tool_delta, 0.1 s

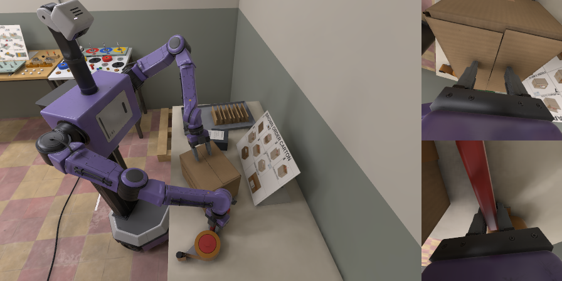R 23 945 357, -11 98 -14, 77 0 -64, 26. L -31 769 638, 23 90 -37, 86 -1 51, 60. Base. Camera 961, 1 72 69, 100 -1 0

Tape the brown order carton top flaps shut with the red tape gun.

R498502493500501500474 L501500504500501500499 B500500500
